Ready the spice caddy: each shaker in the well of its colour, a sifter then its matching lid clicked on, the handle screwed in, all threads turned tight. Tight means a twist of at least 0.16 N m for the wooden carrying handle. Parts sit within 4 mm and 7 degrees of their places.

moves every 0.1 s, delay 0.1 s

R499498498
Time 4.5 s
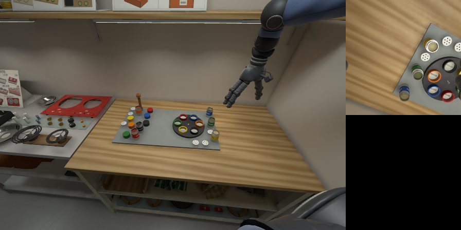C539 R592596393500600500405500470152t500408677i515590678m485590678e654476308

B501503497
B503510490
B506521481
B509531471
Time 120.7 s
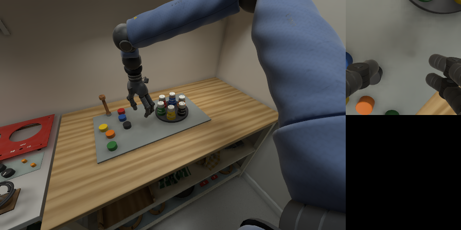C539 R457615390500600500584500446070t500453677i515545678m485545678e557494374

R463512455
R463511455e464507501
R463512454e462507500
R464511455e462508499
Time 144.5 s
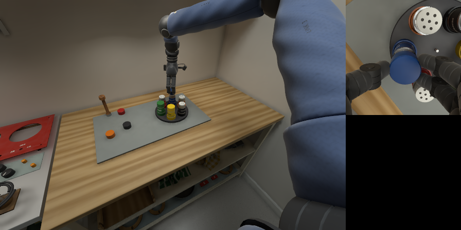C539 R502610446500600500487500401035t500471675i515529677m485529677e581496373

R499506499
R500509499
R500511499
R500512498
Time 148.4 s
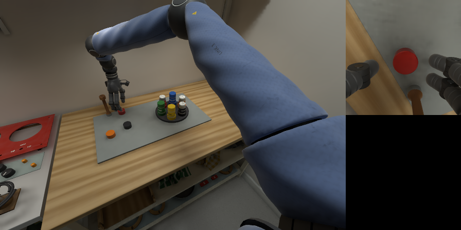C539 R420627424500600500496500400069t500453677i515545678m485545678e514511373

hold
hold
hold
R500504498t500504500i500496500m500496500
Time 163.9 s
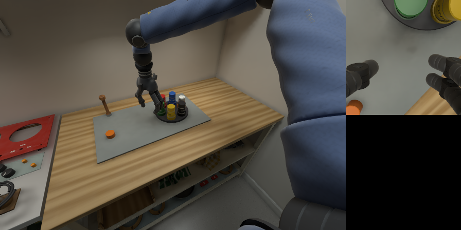C539 R467612395501600500587500450069t500453676i515545678m485545678e565491372

R451512478500499501500e457510506
R451512478500499501500e457511505
R452513477e456513504
R452512478500499501500e456513502
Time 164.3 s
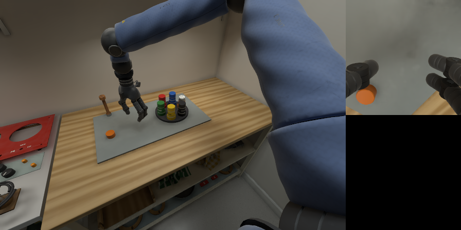C539 R445618386501600500588500452069t500453676i515545678m485545678e546494373

R451513477500498501500e455514501
R453512478e455514499
R459512480500499500500e460513498
R465513483e466513498
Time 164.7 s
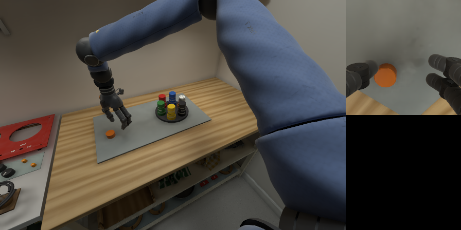C539 R426624377501600500589499454069t500453676i515545678m485545678e528499372

R477512489500499501500
R486511493
R494506497
hold
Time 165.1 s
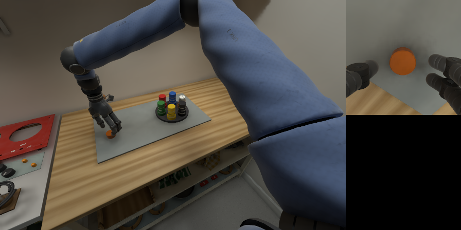C539 R419629374500600500589500455069t500453676i515545678m485545678e521502372

hold
hold
R500505499t500504500i500496500m500496500
R500511499t500512500i500488500m500488500
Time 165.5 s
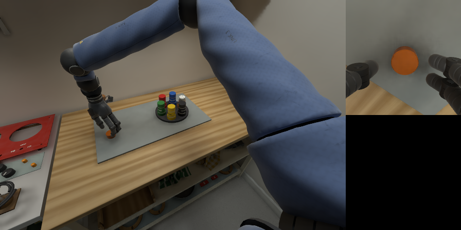C539 R419629374500600500589500454069t500453676i515545678m485545678e521503372

R499514499
R499514499t500511500i500489500m500488500
R500511499t500511500i500489500m500488500
R500506499t500502500i500498500m500498500
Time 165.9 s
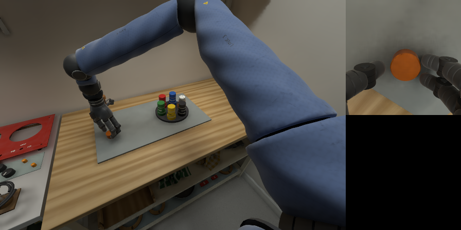C539 R419635374500600500589500454044t500465676i515532678m485533678e520507374

Rt500509497i500493498m500493498
Rt500518494i500487496m500487496
Rt500524491i500482494m500482494
R499500499t500522492i500483495
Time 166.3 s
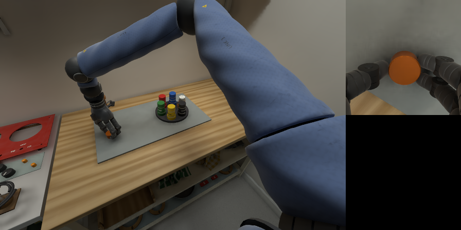C539 R419636374500600500589500454036t500470675i515529677m485529677e520507374

Rt500523492i500481495m500481494
hold
hold
R504490501m500482495
R510480505501499500500
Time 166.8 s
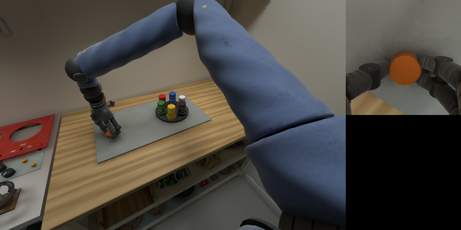C539 R419636374500600500589500455036t500470675i515529677m485529677e520506374

R521470512501496500500
R531466517500493500500e532476497
R537463522500492500500e538474496
R539464523500492500500e539476496
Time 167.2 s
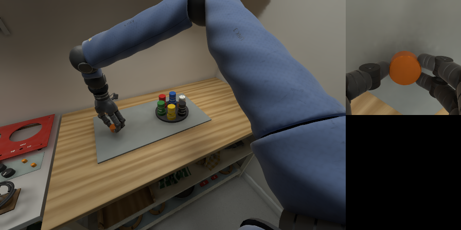C539 R429624380500600501592501461036t500470675i515529677m485529677e534496372

R540466524499491499500e538479495
R540468525500491499500e537481494
R544474527500492499500e538484494
R546481527500492499500e539488496
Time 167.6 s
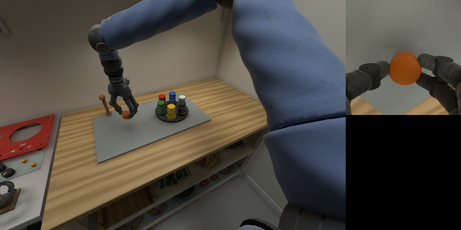C539 R446610391499600501596501472036t500470675i515529678m485529677e551487370

R548489528500492499500e538494497
R549495530500492499500e537498498
R548498529500492500500e535500498
R549499530500491500500e535500497
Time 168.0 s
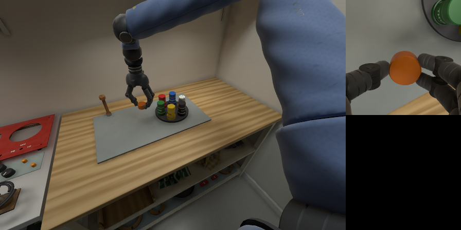C539 R466606404500600500599500484036t500470675i515529678m485529677e567485369

R549499529500491499500
R549498529501492499500
R549498529501492499500e536515503
R550499529501492500500
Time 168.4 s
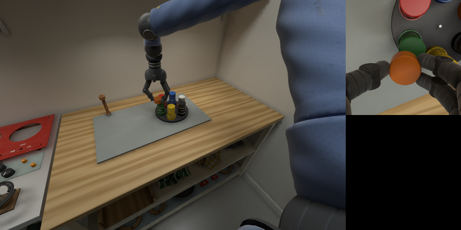C539 R487606416500600500600500496036t500470675i515529678m485529677e582487367

R550500530500492499500
R547499529500492499500
R542499525501493499500
R537501521501494499500
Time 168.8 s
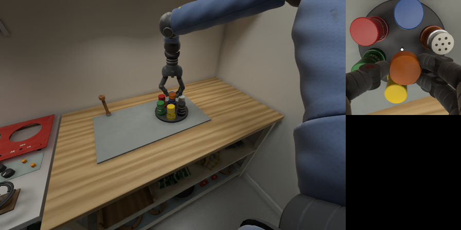C539 R507607429499600499600501508036t500470675i515529678m485529677e593490366

R526504515501496499500e513513503
R516507509500498499500e511519507
R506506503500499500500e506515506
Re501507503
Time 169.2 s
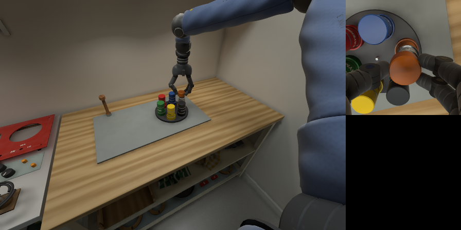C539 R517610435500600499599500513036t500470675i515529678m485529677e598495367

R499498498501500499500
hold
hold
R499502499
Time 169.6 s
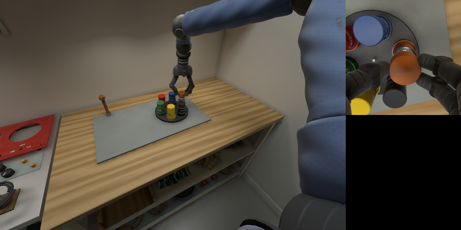C539 R517609435500600500599500514036t500470675i515529678m485529677e598494367

R500504499
R500506499
R499507499
R499510498
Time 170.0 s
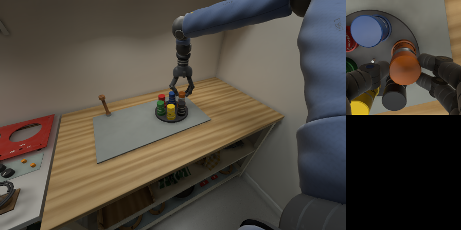C539 R517612435500600500599500513036t500470675i515529678m485529677e598496368

R499511498
R500510499
R500508499
R499507498500500501500
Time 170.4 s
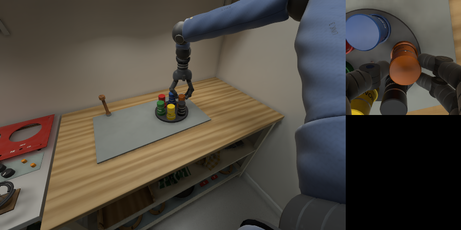C539 R517616435500600500599499513036t500470675i515529677m485529677e598498369

R499509498
R500508499
hold
R499504499
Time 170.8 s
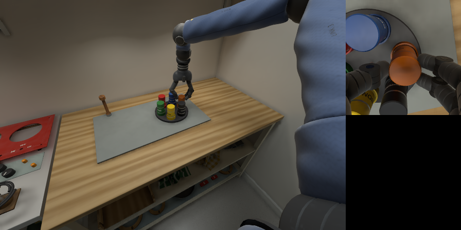C539 R517617436500600500599500513035t500470675i515528677m485528677e598499370

R499500498
R500500498
R500500498
hold
